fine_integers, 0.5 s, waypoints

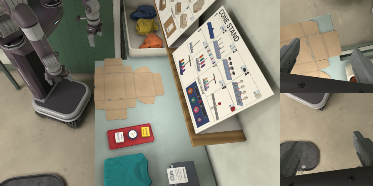R 328 -244 142, -12 17 -98, 82 57 0, 94. L 409 62 216, 0 0 -100, 0 100 0, 94. Base. Camera 894 -773 1075, -11 54 -83, 95 31 7
32825,-24357,14197,-13608,-26181,-1452,9400,40912,6230,21648,0,-31401,18,9400,0,0,0

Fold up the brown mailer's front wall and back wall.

32854,-24542,14138,-13602,-26170,-1479,9400,40941,6031,21650,0,-31406,-9,9400,4269,-14066,1678
